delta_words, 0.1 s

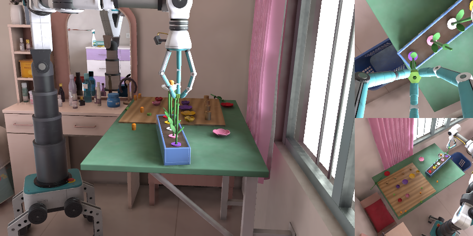R 5 237 1072, 0 100 0, 89 0 46, 16, tips 0 -13 199, 13 8 199, -13 8 199. Base. Camera 1253, 0 28 96, 100 -2 0

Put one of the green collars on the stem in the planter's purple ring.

R down 7 close 15t500509497i485492494m513494495 B500500500
